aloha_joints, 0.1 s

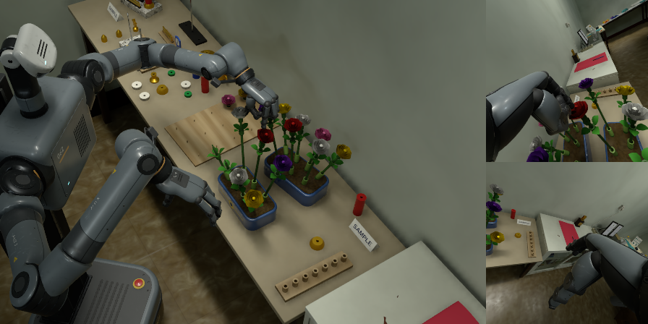R joints 67 74 -24 110 -103 100 -135, 500 -175 1260, 0 0 -100, 100 0 0, 96, tips 17 -13 122, 29 106 123, 6 107 125, -18 107 121. L joints 18 66 -5 118 72 -57 15, 602 272 1110, 20 -25 -95, -89 36 -29, 0, tips 24 -44 81, 24 -48 124, 6 -44 75, -13 -40 67. Torso joints 697. Base. Camera 758 -931 2333, -12 64 -76, 98 19 1
[0.310, 1.159, -0.086, 2.054, 1.257, -0.992, 0.264, 0.00, 0.024, -0.044, 0.081, 0.024, -0.048, 0.124, 0.006, -0.044, 0.075, -0.013, -0.040, 0.067, 1.178, 1.285, -0.427, 1.925, -1.802, 1.746, -2.352, 1.00, 0.017, -0.013, 0.122, 0.029, 0.106, 0.123, 0.006, 0.107, 0.125, -0.018, 0.107, 0.121, 0.697, 0.000, 0.000, 0.000]

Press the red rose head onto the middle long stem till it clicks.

[0.308, 1.157, -0.084, 2.054, 1.258, -0.990, 0.264, 0.00, 0.024, -0.045, 0.080, 0.024, -0.048, 0.124, 0.006, -0.044, 0.075, -0.013, -0.041, 0.067, 1.178, 1.285, -0.427, 1.925, -1.802, 1.746, -2.352, 1.00, 0.017, -0.013, 0.122, 0.029, 0.106, 0.124, 0.006, 0.107, 0.125, -0.018, 0.107, 0.121, 0.697, 0.000, 0.000, 0.000]
